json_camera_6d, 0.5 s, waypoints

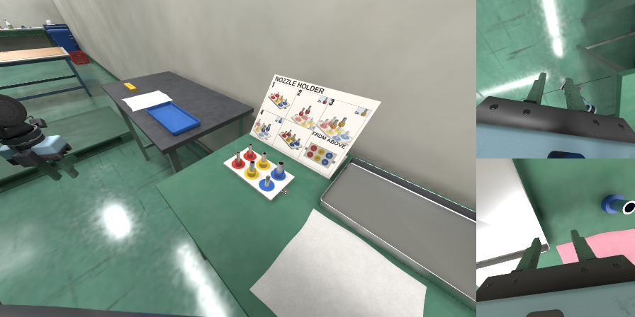R 588 259 278, 0 73 68, 63 53 -57, 56. L -524 49 480, 0 74 68, 98 -15 16, 35. Base. Head 3 43. Camera 478, 0 -73 -68
{"right": {"position": [0.588, 0.259, 0.278], "rotation": [0.776, -0.431, 0.460, 0.630, 0.527, -0.570], "gripper": 0.056}, "left": {"position": [-0.524, 0.049, 0.480], "rotation": [-0.222, -0.658, 0.720, 0.975, -0.153, 0.160], "gripper": 0.035}, "base": [0.000, 0.000, 0.000], "head": [0.049, 0.749]}

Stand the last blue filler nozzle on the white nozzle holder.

{"right": {"position": [0.673, 0.317, 0.223], "rotation": [0.778, -0.429, 0.459, 0.628, 0.524, -0.575], "gripper": 0.056}, "left": {"position": [-0.524, 0.049, 0.481], "rotation": [-0.229, -0.665, 0.711, 0.973, -0.160, 0.164], "gripper": 0.035}, "base": [0.000, 0.000, 0.000], "head": [0.049, 0.749]}
